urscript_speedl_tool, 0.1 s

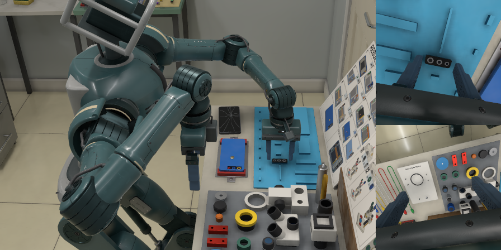R -24 734 896, 0 100 0, 11 0 99, 110. L 218 1026 1285, 0 100 0, -99 0 11, 54. Base. Camera 1061, -3 57 82, 100 6 0

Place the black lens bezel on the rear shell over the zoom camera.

speedl(in_tool([0.000, 0.000, 0.000, 0.00, 0.00, 0.00]), a=5) # right
rq_move(0) # right
speedl(in_tool([0.000, 0.000, 0.035, 0.00, 0.00, 0.00]), a=5) # left
rq_move(129) # left
set_base([0.000, 0.000, 0.00])
